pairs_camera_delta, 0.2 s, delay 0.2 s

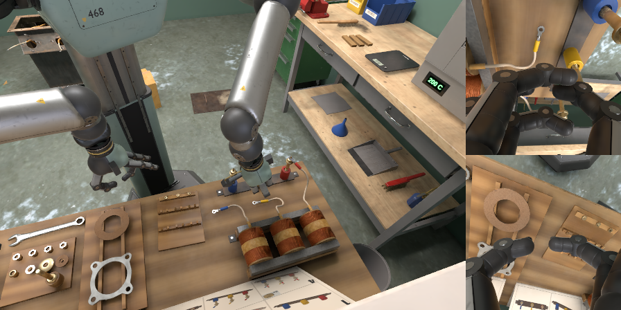R -320 79 712, -3 64 77, 74 -50 45, 15, tips 0 -19 128, 23 101 131, 0 13 129, -23 100 131. L 82 86 756, 22 47 85, -38 -77 52, 18, tips 0 19 129, 23 21 120, 0 -17 130, -23 22 101. Base. Camera 762, 3 -64 -77

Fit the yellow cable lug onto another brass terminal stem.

R: position x=+0 y=+0 z=+0 grip=+2 thumb thumb_x=+0 thumb_y=+1 thumb_z=+1 index index_x=+0 index_y=+2 index_z=-2 middle middle_x=+0 middle_y=+3 middle_z=+2 ring ring_x=+0 ring_y=+1 ring_z=-2 | L: position x=+0 y=+0 z=+1 rotation rx=+0.0 ry=+0.1 rz=+0.1 grip=-1 thumb thumb_x=+0 thumb_y=+0 thumb_z=+0 index index_x=+0 index_y=+2 index_z=-9 middle middle_x=+0 middle_y=+0 middle_z=+0 ring ring_x=+0 ring_y=-1 ring_z=-4 | base forward=+0 left=+0 turn_left=+0.0
